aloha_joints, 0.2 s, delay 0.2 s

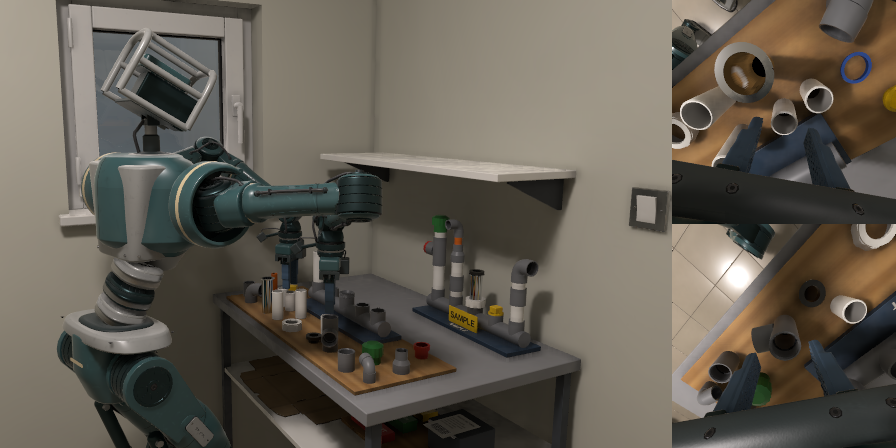R joints 111 69 -125 131 -94 74 -72, 333 -274 127, 0 0 -100, 74 67 0, 54. L joints 106 8 -128 85 -69 58 1, 476 37 94, 0 1 -100, 90 44 1, 47. Torso joints 372. Base. Camera -699 -1313 568, 70 69 -17, 70 -71 1
[1.847, 0.147, -2.241, 1.492, -1.197, 1.004, 0.023, 0.42, 1.931, 1.208, -2.176, 2.279, -1.646, 1.286, -1.264, 0.49, 0.372, 0.000, 0.000, 0.000]

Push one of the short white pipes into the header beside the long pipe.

[1.747, 0.141, -2.237, 1.448, -1.279, 0.981, 0.041, 0.42, 1.931, 1.208, -2.176, 2.279, -1.647, 1.286, -1.264, 0.49, 0.372, 0.000, 0.000, 0.000]
